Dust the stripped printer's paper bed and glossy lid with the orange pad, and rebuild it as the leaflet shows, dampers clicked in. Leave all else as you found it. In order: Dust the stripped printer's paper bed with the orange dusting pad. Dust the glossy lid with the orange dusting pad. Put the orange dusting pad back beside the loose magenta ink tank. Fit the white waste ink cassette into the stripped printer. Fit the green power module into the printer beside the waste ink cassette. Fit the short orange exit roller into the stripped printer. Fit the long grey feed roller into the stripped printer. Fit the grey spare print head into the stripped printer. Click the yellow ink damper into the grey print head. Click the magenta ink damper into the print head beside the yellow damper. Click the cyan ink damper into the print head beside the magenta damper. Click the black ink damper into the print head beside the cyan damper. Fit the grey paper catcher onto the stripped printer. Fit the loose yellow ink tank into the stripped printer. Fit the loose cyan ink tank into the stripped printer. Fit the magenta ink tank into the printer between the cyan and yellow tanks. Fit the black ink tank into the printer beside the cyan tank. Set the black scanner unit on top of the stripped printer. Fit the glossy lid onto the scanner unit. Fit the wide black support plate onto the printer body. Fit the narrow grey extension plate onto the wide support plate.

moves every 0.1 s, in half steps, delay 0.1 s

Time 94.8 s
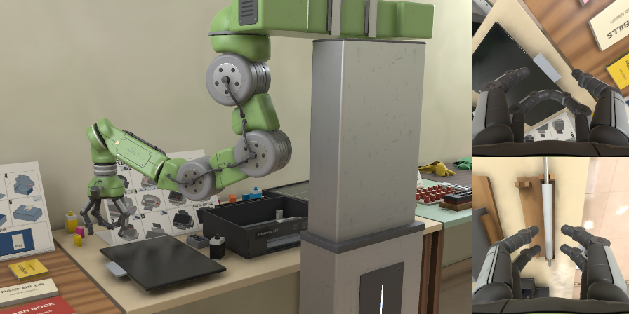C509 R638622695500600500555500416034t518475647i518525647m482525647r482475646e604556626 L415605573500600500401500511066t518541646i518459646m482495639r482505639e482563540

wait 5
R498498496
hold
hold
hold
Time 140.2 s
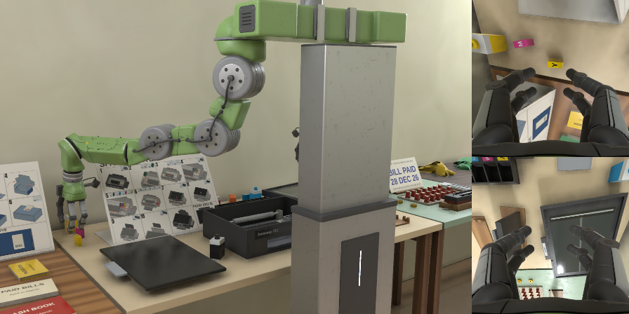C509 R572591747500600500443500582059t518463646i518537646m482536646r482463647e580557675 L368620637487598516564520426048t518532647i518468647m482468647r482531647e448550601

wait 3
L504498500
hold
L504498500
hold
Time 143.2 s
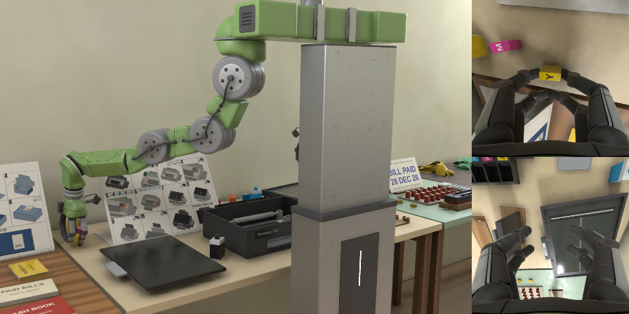C509 R572591747500600500443500582059t518463646i518537646m482536646r482463647e580557675 L368634638487598515563519425026t518521646i518479646m482494641r482505640e446553602

L502460500r500485493
L502436500
L502416498t500478491i500531486m500514493r500488493
L502404498t500479492i500530488m500512494r500489494
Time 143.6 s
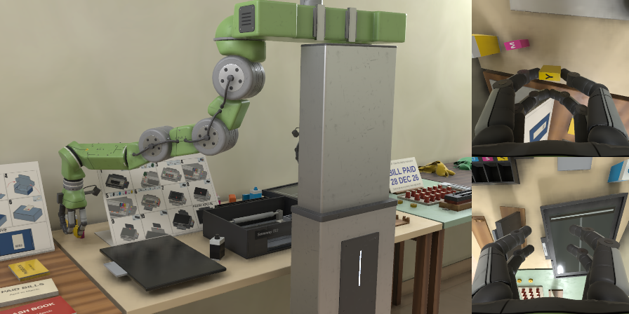C509 R571591747500600500443500582059t518463646i518537646m482536646r482463647e580557675 L368622638487598515563520425026t518521646i518479646m482494641r482504641e448550602

L502400498t500480492i500529488
L502400498i500528489m500511495r500490495
L502400498500502500500t500481492i500527489m500510495r500491495
L502398500t500481493i500526490r500492496
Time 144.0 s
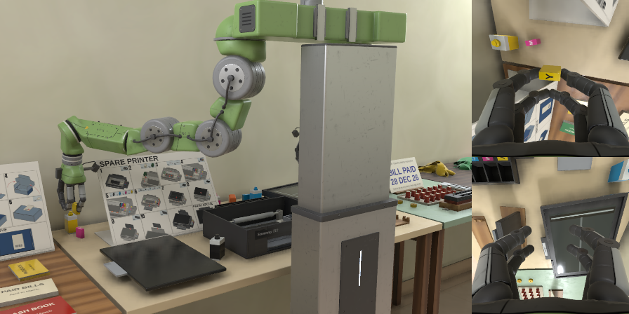C509 R572591747500600500443500582059t518463646i518537646m482536646r482463647e580557675 L368602638487598515563520425026t518521646i518479646m482493642r482504641e449543601

L502406500t500482493m500509496
L502420498r500492496
L502440498
L500462498
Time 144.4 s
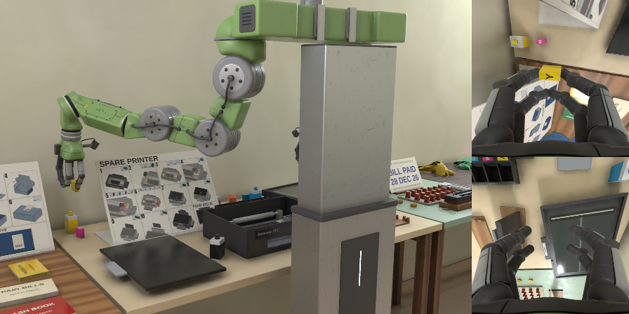C509 R572591747500600500443500582059t518463646i518537646m482536646r482463647e580557675 L368587638486598515562520424026t518521646i518479646m482493642r482505641e449537601

L502478498
L500486498
L502492500
hold
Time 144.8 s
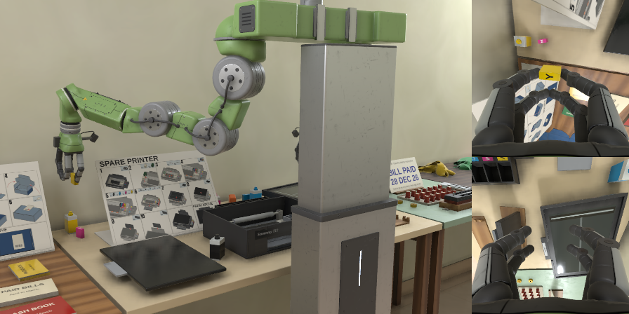C509 R572591747500600500443500582059t518463646i518537646m482536646r482463647e580557675 L368583638487598515562520424026t518521646i518479646m482493642r482505641e448533601

hold
L502498498i500525491m500508496r500493497
hold
hold
B499496500
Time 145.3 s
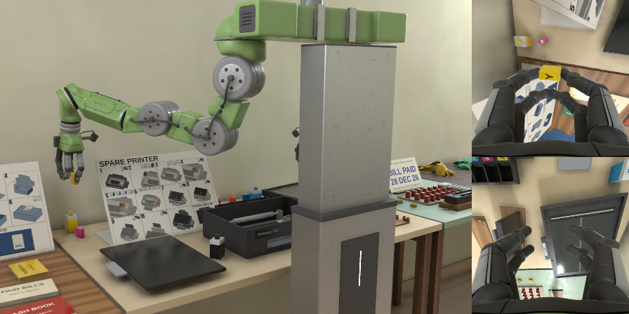C509 R572591747500600500443500582059t518463646i518537646m482536646r482463647e580557675 L368583638487598515562520424026t518521646i518478646m482493642r482505641e448533602

Lt500483494i500524491 B494485500
Lm500507497r500494497 B488470501
B482456501
B479449501
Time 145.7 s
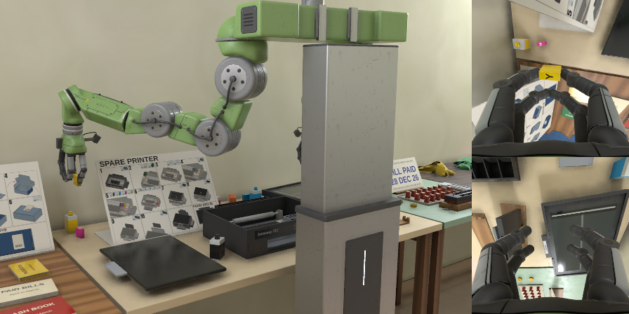C509 R575591748501600500443500582059t518463646i518537646m482536646r482463647e586557677 L372584638488598515563519425026t518521646i518478646m482493642r482505642e454533603

Lt500484494i500523491m500506497r500495497 B479448500
Li500522492r500496498 B482455500
Lt500485494i500521492m500505497 B487468500
Li500522492 B493484501
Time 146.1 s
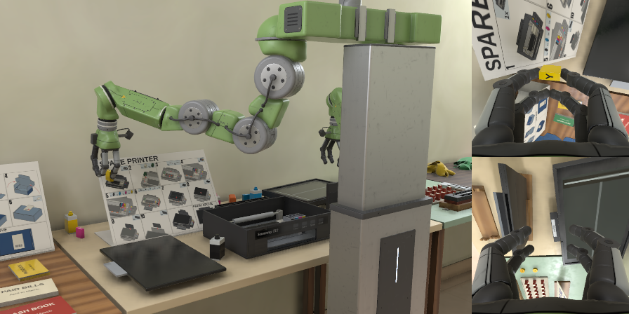C509 R602592754499600500443500582059t518463646i518537646m482536646r482463647e610557682 L399581645486598515562520424027t518521646i518478646m482493642r482505641e478533608

L483512492502500498500
L487508493t500483494i500523491m500507497r500494497
hold
hold
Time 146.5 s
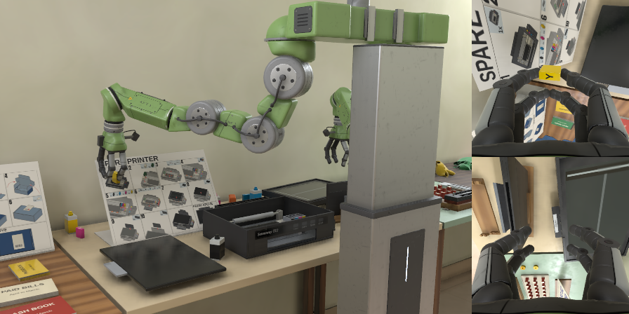C509 R601591754501600500442500582059t518463646i518537646m482536646r482463647e610557683 L398584644487598515563520425027t518521646i518478646m482493642r482505641e479533608

hold
hold
hold
Lt500484494i500522492m500505498r500495498
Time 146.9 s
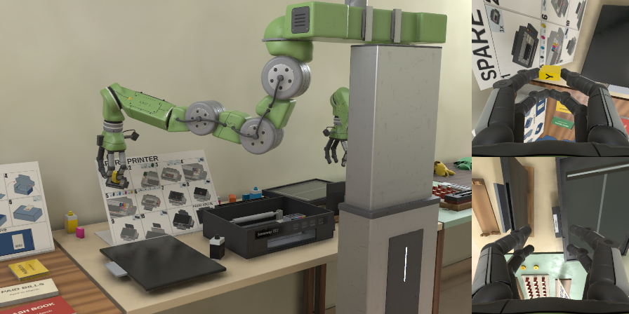C509 R603592754500600500442500582059t518463646i518537646m482536646r482463647e611557682 L400582644487598515563520425027t518521647i518478646m482493642r482505641e479533608

hold
hold
L514500503
L531502511
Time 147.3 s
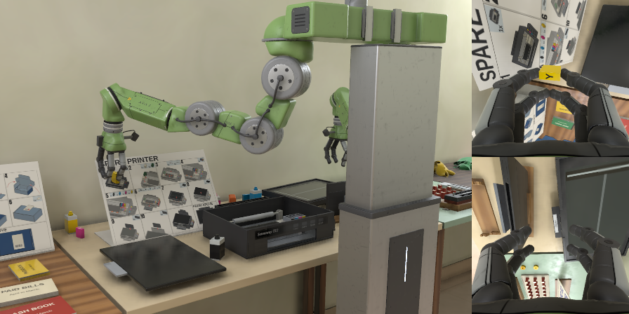C509 R602591754500600500442500582059t518463646i518537646m482536646r482463647e611557683 L399583644487598515563520425027t518521647i518478646m482493642r482505641e479533608

L556506521t500485495i500521493m500505498r500496498
L575510531498502500500
L593516537
L601520541i500520493m500504498r500497499
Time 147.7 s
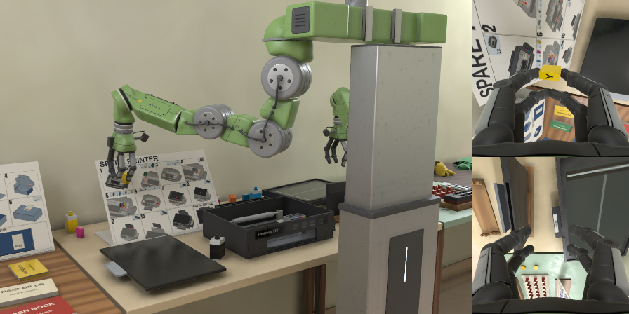C509 R602591754500600500442500582059t518463646i518537646m482536646r482463647e611557683 L411585649487598515562520424027t518521647i518478647m482493642r482505641e491538609

L607520542500502498500t500486495m500503499
L607520542i500519494r500498499
L607520540498502498500t500487495i500518494m500502499
L607520538r500499499
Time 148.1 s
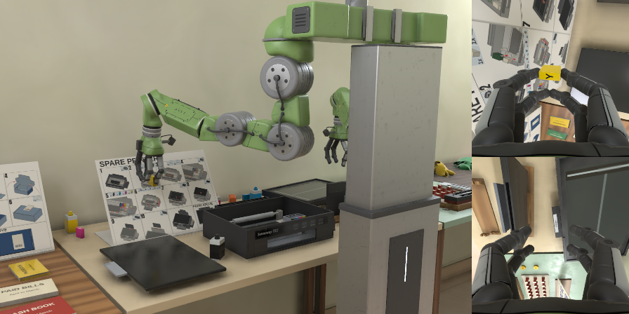C509 R602591754500600500442500582059t518463646i518537646m482536646r482463647e611557683 L432589658487598515561520424027t518521647i518478647m482493642r482506642e506542607

L607520536498502496500m500502499
L607520536r500498499
L609522534t500486495i500519493m500504498r500497499
L610522532500502498500i500520493r500496499
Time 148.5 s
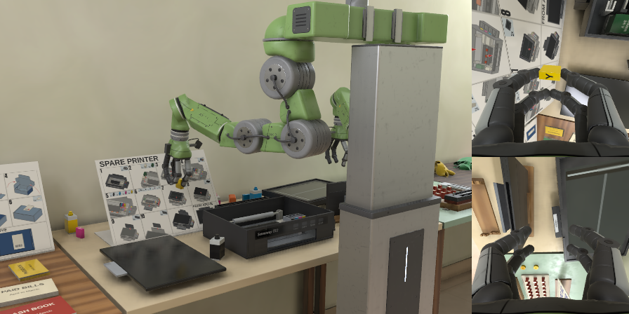C509 R602591754500600500442500582059t518463646i518537646m482536646r482463647e611557683 L451593665488598514561518423027t518521647i518478647m482493642r482506642e515547605

L610522530
L610520528498502498500
L610520526498502496500
L610520524i500519494m500503499r500498499
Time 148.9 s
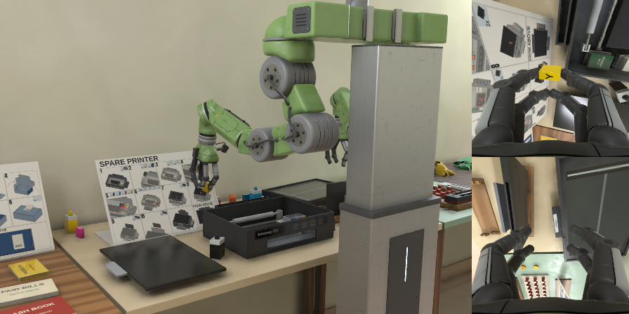C509 R603591754500600500442500582059t518463646i518537646m482536646r482463647e611557683 L476597672488598513560517422027t518521647i518478647m482493642r482506642e527552601

L611522520
L611522516498502498500t500487495i500518494m500502499
L613520512r500499499
L614520510i500517494m500501499
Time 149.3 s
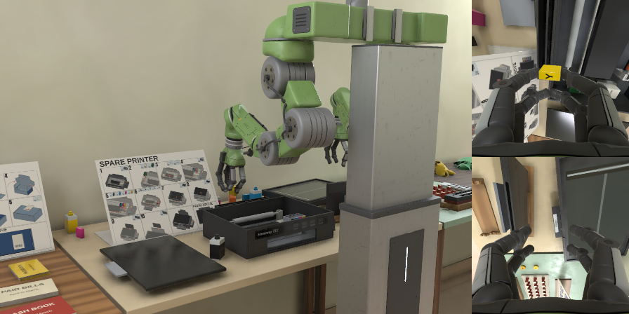C509 R602592754500600500442500582059t518463646i518537646m482536646r482463647e611557683 L499602676489599512559516421027t518521647i518478647m482493642r482506642e532554596

L612520506500502496500i500518494m500502499
L612520504t500486495i500520493m500503499r500497499
L612522502500502498500t500485494i500522492m500505498r500495498
L612524500498502498500m500506498
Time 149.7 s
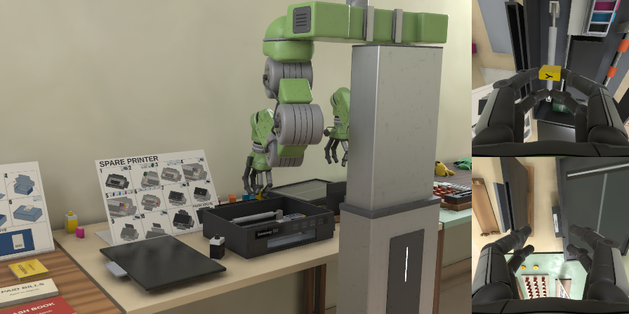C509 R603592754500600500442500582059t518463646i518537646m482536646r482463647e611557683 L522606678490599512559516421027t518521647i518478647m482493642r482506642e534554593

L608524502i500521492m500505498
L604526504500502496500m500504498
L590530502
L570532500500502498500
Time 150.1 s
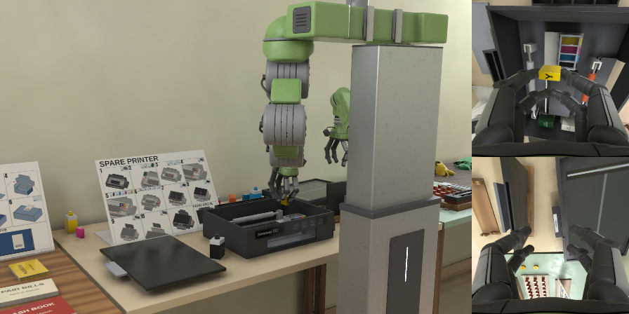C509 R603592754500600500442500582059t518463646i518537646m482536646r482463647e611557683 L543611678491599511558515420027t518521646i518478647m482493642r482506642e536555595

L544528498
L522522498
L508514499500500498500
L500508498
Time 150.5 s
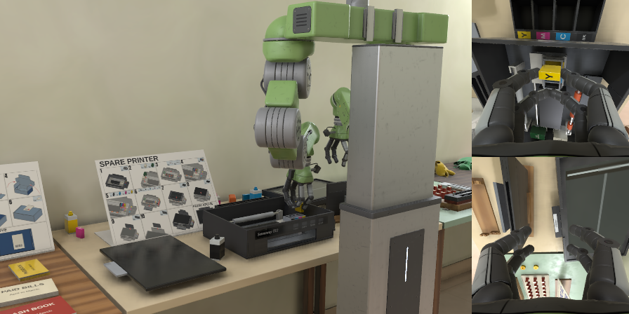C509 R603592754500600500442500582059t518463646i518537646m482536646r482463647e611557683 L552617678491599511557514419027t518521646i518478647m482493642r482506642e537556597

L498504498
hold
hold
hold
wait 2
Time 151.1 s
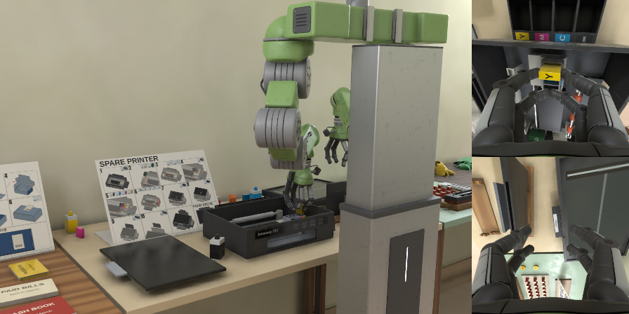C509 R603592754500600500442500582059t518463646i518537646m482536646r482463647e611557683 L552618678491599511558514419027t518521646i518478647m482493642r482506642e537557597

hold
hold
hold
L498500496
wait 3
L500504500500502498500
L500510500
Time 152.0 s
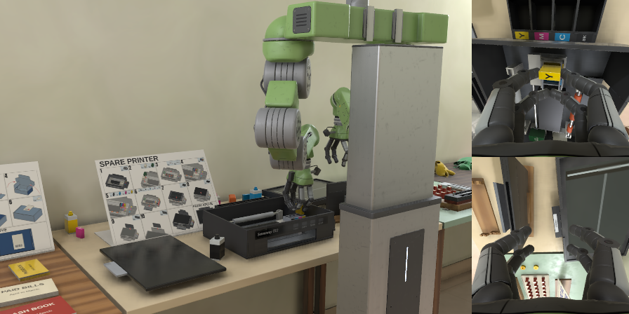C509 R603592754500600500442500582059t518463646i518537646m482536646r482463647e611557683 L552618678492599511557514419027t518521646i518478647m482493642r482506642e537557596

L500514500
L500514500
L500512498
L500508498
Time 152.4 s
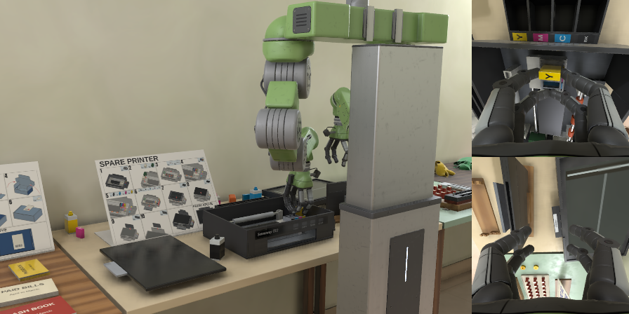C509 R603592754500600500442500582059t518463646i518537646m482536646r482463647e611557683 L552621679492599511557513419027t518521646i518478647m482493642r482506642e537558597

Le498524498
Le498524498
L498502496t500484494i500522492m500505497
Lm500506497r500494497
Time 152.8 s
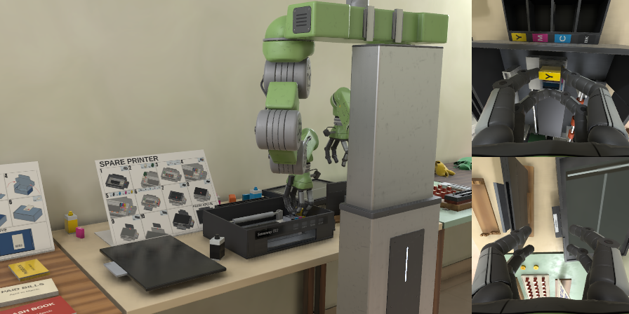C509 R603592754500600500442500582059t518463646i518537646m482536646r482463647e611557683 L552621679493599512557514419026t518521646i518478646m482493642r482506642e537560597

hold
Lt500480492i500528489m500510495r500490495
L498504496t500470485i500542477m500524485r500476485
L498508496t500464479i500549468m500531477r500469477
L499516494i500548469m500530478r500470478
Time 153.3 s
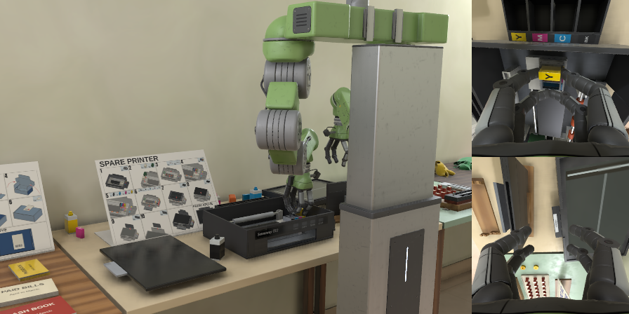C509 R603592754500600500442500582059t518463646i518537646m482536646r482463647e611557683 L552621679493599512557514419025t518520646i518479646m482494641r482504641e537560597

L499524494500500500500t500464480i500549468m500531478r500470478
L497532492i500551467m500532477r500469477
L497538490t500463479i500552465m500533475r500468475
L495542489
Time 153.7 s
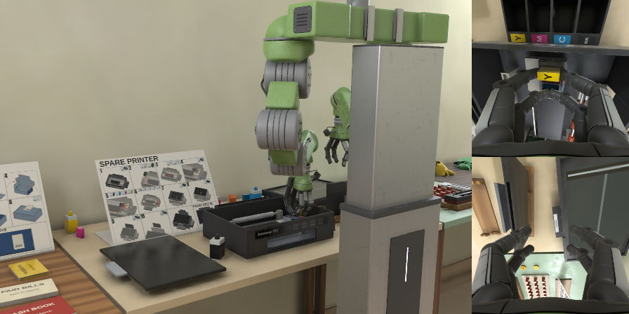C509 R603591754500600500442500582059t518463646i518537646m482536646r482463647e611557683 L552623679494599514557515419025t518519645i518478646m482495641r482504641e536561596

L495544489i500553464m500534475r500467475
Lm500534474r500467474
hold
Li500555463
hold
